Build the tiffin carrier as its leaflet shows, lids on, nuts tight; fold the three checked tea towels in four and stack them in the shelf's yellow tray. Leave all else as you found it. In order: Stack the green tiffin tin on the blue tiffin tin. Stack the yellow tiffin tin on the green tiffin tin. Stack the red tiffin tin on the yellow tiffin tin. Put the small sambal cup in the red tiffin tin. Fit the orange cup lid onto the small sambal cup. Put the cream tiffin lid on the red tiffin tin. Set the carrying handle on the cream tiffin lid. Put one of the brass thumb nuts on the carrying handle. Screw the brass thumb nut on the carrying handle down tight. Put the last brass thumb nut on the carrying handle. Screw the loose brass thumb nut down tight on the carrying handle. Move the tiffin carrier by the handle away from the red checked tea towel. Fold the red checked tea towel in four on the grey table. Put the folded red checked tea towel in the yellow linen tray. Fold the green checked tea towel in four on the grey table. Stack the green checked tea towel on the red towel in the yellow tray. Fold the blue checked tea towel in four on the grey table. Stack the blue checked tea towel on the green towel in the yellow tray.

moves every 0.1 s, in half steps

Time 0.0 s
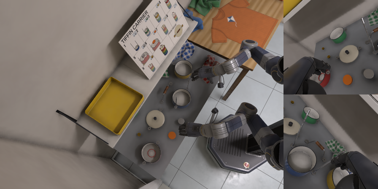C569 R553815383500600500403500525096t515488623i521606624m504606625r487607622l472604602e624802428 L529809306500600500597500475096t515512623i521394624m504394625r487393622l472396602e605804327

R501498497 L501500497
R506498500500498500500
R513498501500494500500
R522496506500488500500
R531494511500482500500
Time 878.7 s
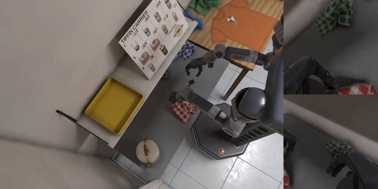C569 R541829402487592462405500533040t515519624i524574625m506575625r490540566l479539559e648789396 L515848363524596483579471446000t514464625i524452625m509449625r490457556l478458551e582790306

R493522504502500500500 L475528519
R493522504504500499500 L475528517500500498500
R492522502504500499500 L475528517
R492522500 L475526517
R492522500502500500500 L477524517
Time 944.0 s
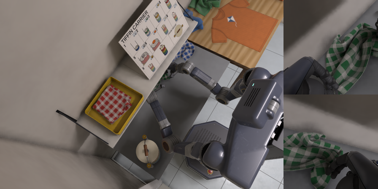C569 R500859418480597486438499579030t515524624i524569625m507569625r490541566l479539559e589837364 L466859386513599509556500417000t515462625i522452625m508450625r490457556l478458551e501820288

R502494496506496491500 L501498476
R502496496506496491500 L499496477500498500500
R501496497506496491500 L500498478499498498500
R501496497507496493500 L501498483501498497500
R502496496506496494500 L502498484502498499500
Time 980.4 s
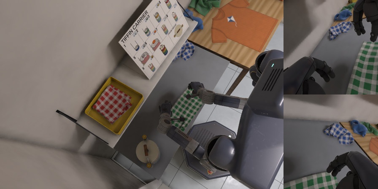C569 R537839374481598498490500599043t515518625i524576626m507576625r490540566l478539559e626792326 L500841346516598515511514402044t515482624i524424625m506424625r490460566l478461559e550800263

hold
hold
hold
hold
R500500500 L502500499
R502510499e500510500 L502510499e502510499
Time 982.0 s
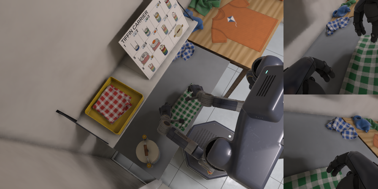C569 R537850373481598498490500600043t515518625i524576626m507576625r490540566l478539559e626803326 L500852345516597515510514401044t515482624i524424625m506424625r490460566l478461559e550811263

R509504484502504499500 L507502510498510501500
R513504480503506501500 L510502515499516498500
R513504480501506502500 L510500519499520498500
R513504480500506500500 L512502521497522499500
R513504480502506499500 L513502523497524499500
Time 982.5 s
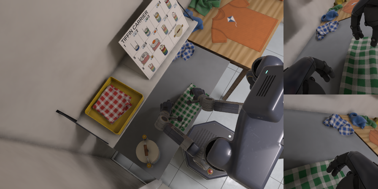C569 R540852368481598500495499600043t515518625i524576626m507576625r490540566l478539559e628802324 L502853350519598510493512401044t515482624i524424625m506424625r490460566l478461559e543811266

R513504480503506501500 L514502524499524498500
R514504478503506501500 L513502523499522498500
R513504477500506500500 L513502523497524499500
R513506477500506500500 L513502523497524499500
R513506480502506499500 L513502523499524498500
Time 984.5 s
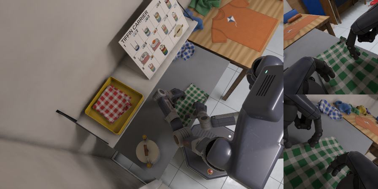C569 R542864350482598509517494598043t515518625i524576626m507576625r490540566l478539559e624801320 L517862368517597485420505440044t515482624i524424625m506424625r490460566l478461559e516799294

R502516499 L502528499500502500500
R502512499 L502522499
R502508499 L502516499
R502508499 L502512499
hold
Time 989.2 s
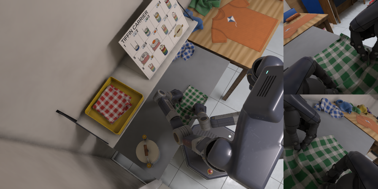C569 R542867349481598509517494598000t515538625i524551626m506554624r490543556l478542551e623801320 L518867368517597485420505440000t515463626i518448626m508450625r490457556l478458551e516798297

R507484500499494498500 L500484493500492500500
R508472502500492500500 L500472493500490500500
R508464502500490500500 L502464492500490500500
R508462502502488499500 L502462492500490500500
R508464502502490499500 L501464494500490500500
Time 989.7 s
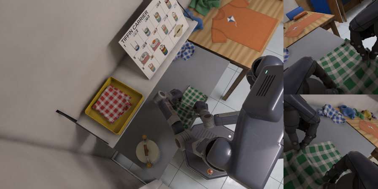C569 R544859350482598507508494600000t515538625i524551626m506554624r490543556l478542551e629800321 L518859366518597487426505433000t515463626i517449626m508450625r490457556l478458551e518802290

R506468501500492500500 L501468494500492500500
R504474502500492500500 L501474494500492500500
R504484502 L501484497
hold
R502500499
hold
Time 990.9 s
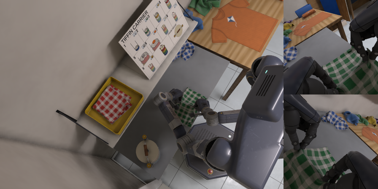C569 R545852351481598505498494600000t515538625i524551626m506554624r490543556l478542551e634798321 L517851364520597489434505425000t515463626i517449626m508450625r490457556l478458551e521805285

R508474504500482500500 L501472487500482500500
R508474504500482500500 L501472487500482500500
R507474507500484500500 L501472487500482500500
R507474507500484500500 L499472488500482500500
R504474507500482500500 L499472488500480500500
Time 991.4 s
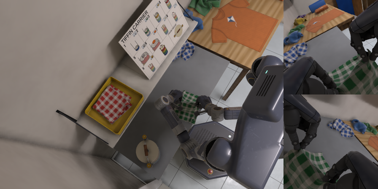C569 R547845353481598502482495598000t515538625i524551626m506554624r490543556l478542551e641795323 L517844361521597493448505415000t515463626i517449626m508450625r490457556l478458551e527808279

R504476507500482500500 L499472488500480500500i502515494
R503476508500482500500 L498474487498480501500
R502476511501482502500 L498476487500482500500
R501476509501482502500 L499476488500482500500t502471489
R500478507500482500500 L499476488500480500500
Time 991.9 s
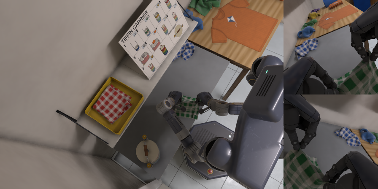C569 R547838356480598498465494594000t515538625i524551626m506554624r490543556l478542551e645793325 L517837358522597497465505406000t516463626i518449626m508450625r490457556l478458551e532809274

R499478510500482500500 L499476488500480500500
R499478510500482500500 L499476488500480500500
R498478508500482500500 L497476488500480500500
R498476508500482500500 L497476488500480500500
R498476511501482502500 L498480489500480500500
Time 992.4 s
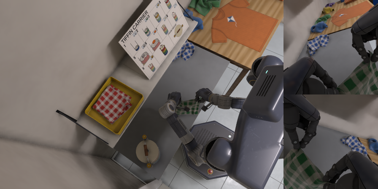C569 R546832358481598495449495586000t515538625i524551626m506554624r490543556l478542551e647793328 L516830356523597502484505401000t516462626i518448626m508450625r490457556l478458551e537810271

R496480512501482502500 L499482491500480500500
R495482511501482502500 L498484489501480502500
R493480512499482503500 L496484491503480501500
R492482513499482503500 L497484492502480499500
R490484514499482503500 L497484492503482501500
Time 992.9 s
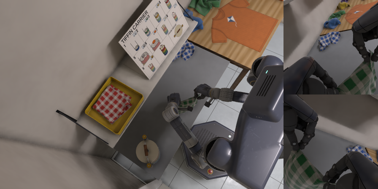C569 R544827362480598491435494576000t515538625i524551626m506554624r490543556l478542551e647795332 L514826354522597507503507400000t516462626i518448626m508450625r490457556l478458551e541811267

R488484515499482503500 L497484492503482501500
R488482515499482503500 L496484491500480500500
R489482512499482503500 L498484489500480500500
R489484512499482503500 L499486491503480501500
R487486513499482503500 L498486494503480501500
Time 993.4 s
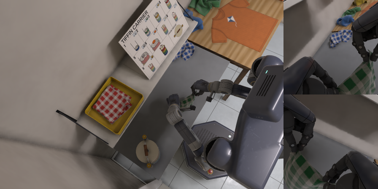C569 R540822366480597487423492564000t515538625i524551626m506554624r490543556l478542551e643799336 L513822352520597513522509403000t516462626i518448626m508450625r490457556l478458551e546811264

R486486514501482504500 L497488495501482502500
R484488513501484504500 L497490495501482502500
R484490513499484503500 L497492495503482501500
R482490512499484503500 L497492495503482501500
R482490512498482504500 L497490495501482502500
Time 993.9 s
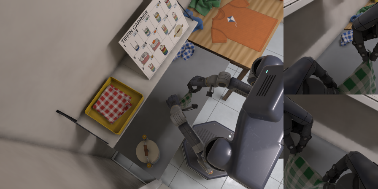C569 R535819369479596484414490550000t515538625i524551626m506554624r490543556l478542551e636803339 L512819351516597518539511408000t516462626i518448626m508450625r490457556l478458551e549811262

R482492512498482504500 L498492494501482502500
R482492512499484503500 L498492497504482502500
R482492512499484503500 L498492497504482502500
R482490512499484503500 L497492495501482502500
R482492512499484503500 L497492495501482502500
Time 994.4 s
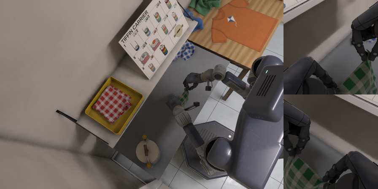C569 R530817373479596479407488536000t515538625i524551626m506554624r490543556l478542551e625808343 L510817350511597522554513417000t516462626i518448626m508450625r490457556l478458551e552811259

R482492509499484503500 L498492497503482501500
R487492509499488503500 L498494497503484501500
R492492506499492503500 L499494496501490502500
R497496502 L501496497500494500500
R500498500500498500500 L502498499500498500500
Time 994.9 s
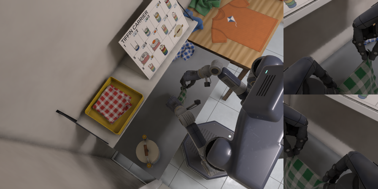C569 R526816375480595476405486526000t515538625i524551626m506554624r490543556l478542551e617810346 L509816350508597525564514424000t516462626i518448626m508450625r490457556l478458551e553810258

hold
hold
hold
hold
L502500496
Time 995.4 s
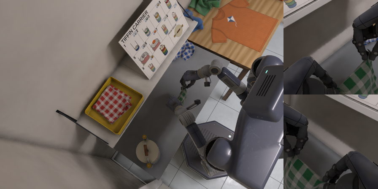C569 R526816375480595476404486526000t515538625i524551626m506554624r490543556l478542551e617810346 L509816350508597525563514424000t516462626i518448626m508450625r490457556l478458551e553811258

R502500496
hold
hold
hold
R502498499 L502498499
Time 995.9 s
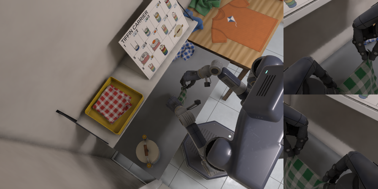C569 R526816375480595476404486526000t515538625i524551626m506554624r490543556l478542551e617810346 L509816350508597525563514424000t516462626i518448626m508450625r490457556l478458551e553810258

R502490499e500492500 L502490499e499492503
R502474499e500476500 L502474499e501476502
R502460499e500462500 L501458497e499462503
R502450499e497458502 L502450499e495458503
R502446499e493460504 L502446499e492458506
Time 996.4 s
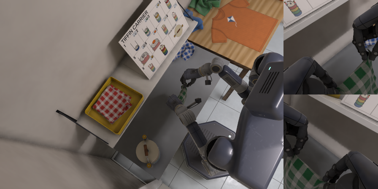C569 R526808375480595476404486526000t515538625i524551626m506554624r490543556l478542551e617803346 L509807350508597525563514424000t516462626i518448626m508450625r490457556l478458551e553803258

R502452499e497460502 L502452499e495460503
R502458499e500460500 L501460497e500460500
R502460499e502460499 L501462497e502460499
R502462499e503458498 L503464498e503458498
R502474499e508458494 L503474498e508458494
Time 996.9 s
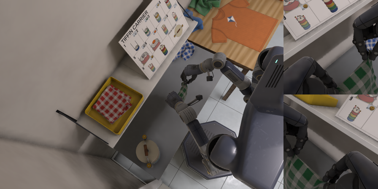C569 R526797375480595476404486526000t515538625i524551626m506554624r490543556l478542551e616792346 L509797350508597525563515424000t516462626i518448626m508450625r490457556l478458551e552792259

L502488499
hold
hold
hold
R502496499
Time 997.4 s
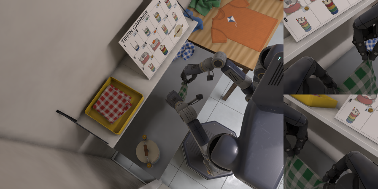C569 R526795375480595476404486526000t515538625i524551626m506554624r490543556l478542551e617789346 L509795350508597525563514424000t516462626i518448626m508450625r490457556l478458551e553789258

hold
hold
R497488492501500504500 L497488492502498503500
R488478486501502509500 L488476486504496507500
R478464478502502513500 L478464478509496511500
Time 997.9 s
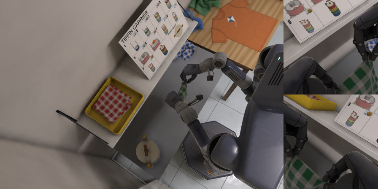C569 R525792374477594477405483526000t515538625i524551626m506554624r490543556l478542551e618789346 L508792349505596527564517425000t516463626i518449626m508450625r490457556l478458551e554789258

R472454473502502518500 L471456471512494514500
R468446471502504521500 L467448469511492517500
R467442469501504523500 L466442467511492517500
R466442467501504523500 L465444466513492516500
R465444466502502521500 L465446466513494516500
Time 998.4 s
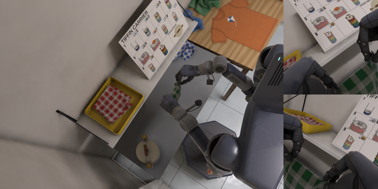C569 R515778366459589479411465529000t515538625i524551626m506554624r490543556l478542551e617789348 L498778341489592537565535432000t516463626i518449626m508450625r490457556l478458551e557789256

R464446464502502518500 L464446464510494515500
R463448462503502515500 L463448462508494512500
R463450462501502512500 L463450462506496508500
R462452461499502510500 L462452461506498508500
R462454458500502507500 L461454459
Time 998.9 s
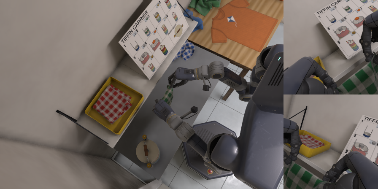C569 R504764357447583481417454530000t515538625i524551626m506554624r490543556l478542551e606790353 L487764331478588543563546438000t516463626i518449626m508450625r490457556l478458551e554790261

R464456457502500506500 L462456458504498502500
R464456457 L464458457
R463458455 L463458455501500502500
R463458455 L461458456
R462458458499500503500 L461458456501500502500
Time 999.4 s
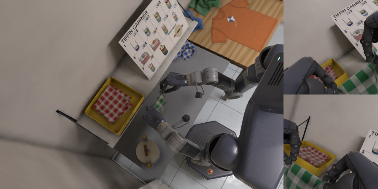C569 R493752345445582482418452530000t515538625i524551626m506554624r490543556l478542551e586787356 L475752320477586545563549439000t516463626i518449626m508450625r490457556l478458551e535789269

R462456458 L461458456
R464458457501500502500 L464458457
R464460457 L462460458
R462462458 L461464459
R459474463498500497500 L460476464496500498500
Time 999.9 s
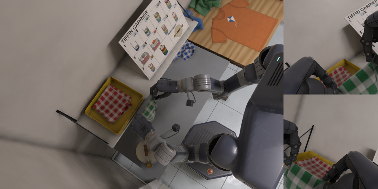C569 R481741333444581482418451530000t515538625i524551626m506554624r490543556l478542551e567780353 L464741308476586545563549440000t516463626i518449626m508450625r490457556l478458551e514783271

R457488468497500492500 L457490471494500494500
R458500477495500489500 L457502478492500491500
R461510485494500487500 L461510485489500491500
R464514493495500489500 L464514493489498491500
R467514498496500491500 L467514498492498491500
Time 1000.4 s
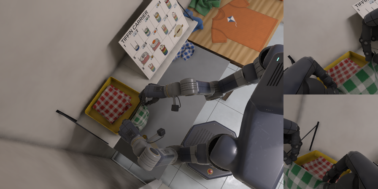C569 R469742327453586479414461532000t515538625i524551626m506554624r490543556l478542551e557772350 L452743302483591538566539436000t516463626i518449626m508450625r490457556l478458551e504777269

R483508499498500494500 L483508499495500496500
R497500499499500498500 L498500501497500499500
R506498501
R506498501 L506498501
hold
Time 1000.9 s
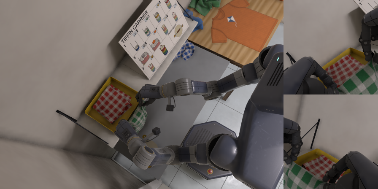C569 R466743327456587478412464532000t515538625i524551626m506554624r490543556l478542551e555771350 L449744302485592536567536435000t516463626i518449626m508450625r490457556l478458551e502776269

hold
R504498502 L504498502
hold
R504498502 L504498502
R504498502 L504498502
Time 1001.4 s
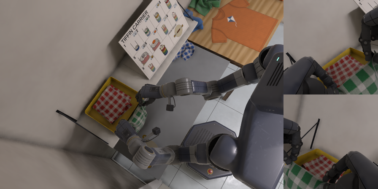C569 R466743327456587478412464532000t515538625i524551626m506554624r490543556l478542551e555771350 L449744302485592536567536435000t516463626i518449626m508450625r490457556l478458551e502776269

hold
hold
R489504505499500496500 L489504505499500498500
R473510510498500494500 L473510510497500495500
R469512515497500495500 L469510515495500496500
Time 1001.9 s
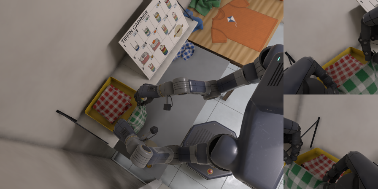C569 R463745328458588477412466532000t515538625i524551626m506554624r490543556l478542551e554770350 L446745303487593535568533435000t516463626i518449626m508450625r490457556l478458551e501775269

R472510519498500497500 L472510519496500498500
R474508519498500497500 L474508519498500497500
R476506518498500497500 L477506520498500497500
R477508520499500496500 L477508520
R476508521 L474508519497500499500
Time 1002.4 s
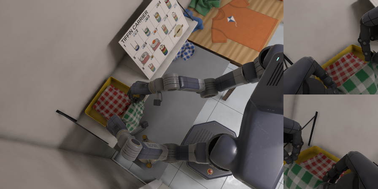C569 R455748333462589476410471533000t515538625i524551626m506554624r490543556l478542551e551767352 L438748308490594532569529434000t516463626i518449626m508450625r490457556l478458551e499773271

R474508519499500498500 L474508519496500498500
R474508519498500497500 L474508519
R474508519 L474508519499500498500
R477508520499500498500 L477508520499500498500
R476506518 L477508520
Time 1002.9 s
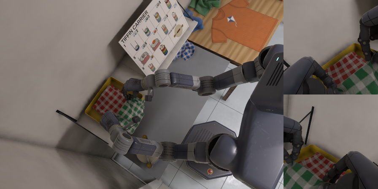C569 R447751339465590475409474533000t515538625i524551626m506554624r490543556l478542551e548763354 L430751314493595530569526433000t516463626i518449626m508450625r490457556l478458551e496770273

R476508518499500498500 L476506518498498501500
R477508520 L478506517
R477506520 L478508517500500500500
R478508517 L478508517
R478508517 L478506517
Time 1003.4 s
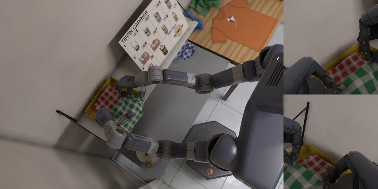C569 R440753344466590474409475533000t515538625i524551626m506554624r490543556l478542551e545760356 L423754318493595529570525433000t516463626i518449626m508450625r490457556l478458551e494768275

R479506519 L478506517
R481506518 L478506517
R479506516501500502500 L479506519
R479506516 L481506518
R479506519 L481508518501500502500
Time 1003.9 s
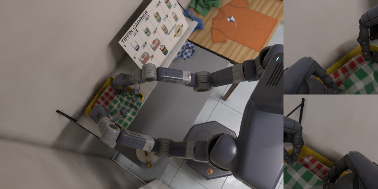C569 R433755348465590474409474533000t515538625i524551626m506554624r490543556l478542551e542756357 L416756323493595529570525433000t516463626i518449626m508450625r490457556l478458551e491766276

R479506519501500502500 L479506516
R479508516 L479506516
R479506516499500503500 L479506516501500502500
R481506518 L478506517
R481506518501502502500 L479506516
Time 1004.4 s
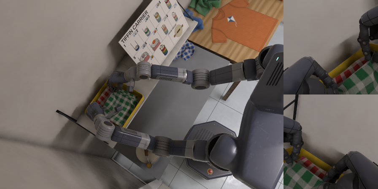C569 R426758353464590474409473533000t515538625i524551626m506554624r490543556l478542551e540752359 L409759328492595530569527433000t516463626i518449626m508450625r490457556l478458551e489763278

R482506517 L482506517501500502500
R486506514501500502500 L486504514
R494502509 L493502507
hold
R504496499
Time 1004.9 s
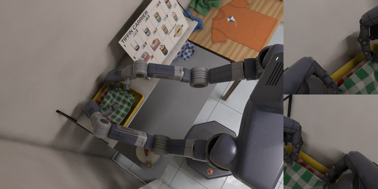C569 R422760356464590475410473533000t515538625i524551626m506554624r490543556l478542551e538748360 L404760331492595530569527433000t516463626i518449626m508450625r490457556l478458551e488761279

hold
hold
hold
R501504502 L499504503
R497510502 L496510505
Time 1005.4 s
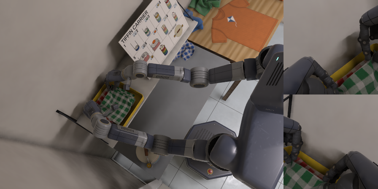C569 R421760356464590475410472533000t515538625i524551626m506554624r490543556l478542551e538748360 L404761331492595531569527433000t516463626i518449626m508450625r490457556l478458551e488761279

R495512503 L495512503
R495512503 L495512503
R497512502 L495512503
R497512502 L497510502
R498508501t502518493i497490496m500494497r500499502l500500501 L498506501t501478492i502512496m498507497r500501502l500501501
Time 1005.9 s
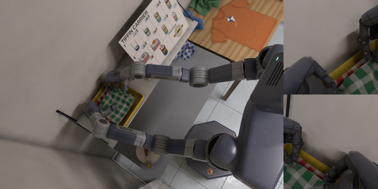C569 R419764357464590475410473533000t515538625i524551626m506554624r490543556l478542551e537747360 L402764332492595531569527433000t516463626i518449626m508450625r490457556l478458551e488761279

R503502501t501507497i499499498m500500499r500499504l501498505 Lt500489496i503507498m498502499r500501504l500501502
Rt500498499i500507500m500504501r501497507 L504500499t499501498i504495499m499492500r500503507l501502507
Rt500497500i500509500m500505501r500498508l501498506 Lt498502498i502491500m499491500r500502508l501501505
Ri500507499m500504501r500499505 Lt498502498i502488500m499490501l500501503
Ri500503499m500502500r500501503 Li501493500m499496501r500500502l500500502
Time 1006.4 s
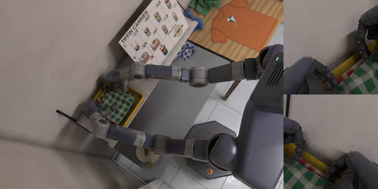C569 R419764357464590475410472533008t515536624i524559625m506559625r490540565l479539558e537747359 L402765331492595531569527433008t515464624i524442626m506442625r490460565l478460557e488761279

Ri500499500r500500501l500500502 Lt500501500i500499500m500499500r500500501
Rt500498500i500501501m500502500r500500501 Lt500503501i499500500m500499500r500500501
Ll500500501
Lt500502500
hold
Rt500497500i500503500m500502500 Lt500503500i500498500m500497500
Ll501501501
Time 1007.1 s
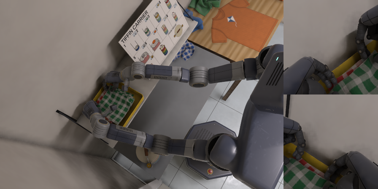C569 R419764357464590475410472533014t515533625i524561626m506561625r490540566l478539560e537747359 L402765331492595531569527433014t515468624i523439626m506439626r490460566l478460559e488761279

Rm500502500
hold
Rt500499500i500501500m500502500 Lt500501500i500498500m500499500
R506496498t500499500 L504494499
R506490498t500498500i500501500 L504490499t500501500m500499500
R507480500 L504480499
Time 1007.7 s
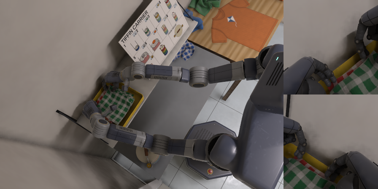C569 R419764357464590475410472533019t515530625i524564626m506565625r490540566l478539560e537747359 L402765331492595531569527433020t515470625i523436626m506436626r490460566l479461560e488761279

R506470501i500501500m500501500 L506470501t500502500i500499500m500499500
R506464501 L507462500
R507462500t500499500i500502500m500501500 L506460498i500499500m500498500
R511462498 L508462497m500499500
R513460494499500503500t500498500m500501500 L511460495501500502500t501501500i500499500m500499500
